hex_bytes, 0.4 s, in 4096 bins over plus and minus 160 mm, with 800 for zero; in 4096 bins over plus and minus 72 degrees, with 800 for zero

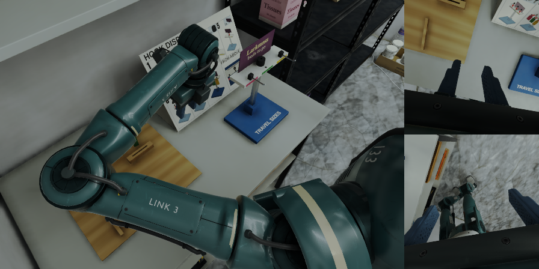R 596 385 516, -1 100 -4, 100 1 -9, 110. L -49 485 431, -18 98 13, 68 3 74, 34. Base. Camera 756, -2 81 58, 100 2 0

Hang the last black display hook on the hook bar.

8008008008008008000009BF46EA8D7E6809815B0E800800800
